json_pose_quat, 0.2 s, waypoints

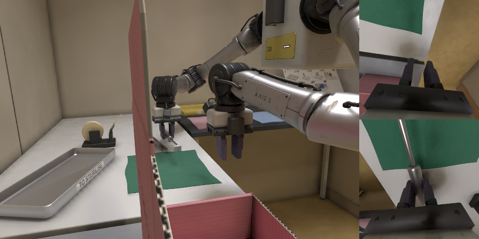R 451 -85 63, 0 0 -100, 98 19 0, 21. L 311 246 102, 0 0 -100, -99 -13 0, 26. Base. Camera 464 819 313, -7 -97 -21, -100 7 -3
{"right": {"position": [0.451, -0.085, 0.063], "rotation": [0.000, 0.635, 0.773, -0.002], "gripper": 0.021}, "left": {"position": [0.311, 0.246, 0.102], "rotation": [0.001, -0.751, 0.660, -0.001], "gripper": 0.026}, "base": [0.000, 0.000, 0.000]}

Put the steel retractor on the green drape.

{"right": {"position": [0.424, -0.038, 0.064], "rotation": [0.000, 0.633, 0.774, -0.001], "gripper": 0.000}}
